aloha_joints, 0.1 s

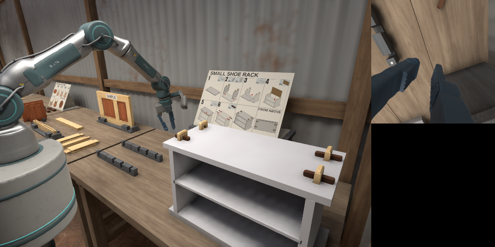R joints 25 55 78 -9 39 126, 652 -312 949, 9 -15 -98, 59 -79 17, 25. Torso joints 296. Base. Camera -374 -787 1361, 88 34 -33, 34 -94 -5
[0.429, 0.959, 1.361, -0.161, 0.683, 2.195, 0.27, 0.296, 0.000, 0.000, 0.000]

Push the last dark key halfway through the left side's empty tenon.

[0.347, 1.073, 1.238, -0.230, 0.680, 2.407, 0.27, 0.296, 0.000, 0.000, 0.000]
